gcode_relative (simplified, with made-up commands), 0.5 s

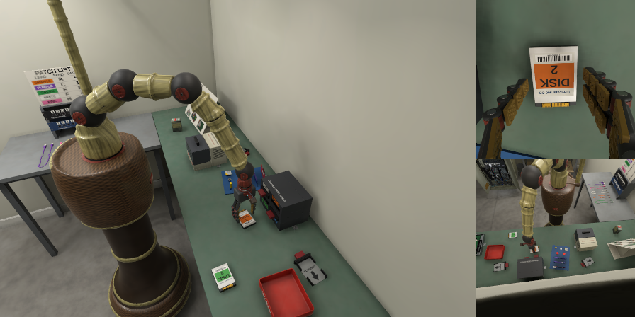R 643 -164 43, -1 0 -100, -93 -38 0, 80. Base. Camera 519 -1020 1036, 9 79 -60, 99 -13 -2

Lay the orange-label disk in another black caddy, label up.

G91 G1 X0.9 Y1.2 Z-12.7 A0.1 B0.1 C0.1 S79.6
